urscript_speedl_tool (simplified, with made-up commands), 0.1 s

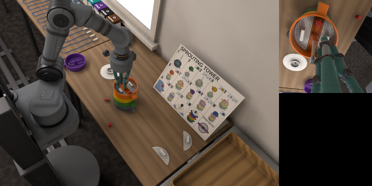R -21 918 732, 1 100 0, 14 0 -99, 21. Base. Camera 1092, 6 80 60, 100 -8 0

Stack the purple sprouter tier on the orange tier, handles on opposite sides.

speedl(in_tool([-0.091, -0.100, -0.046, 0.00, 0.01, -0.18]), a=5)
rq_move(212)
set_base([0.000, 0.000, 0.00])
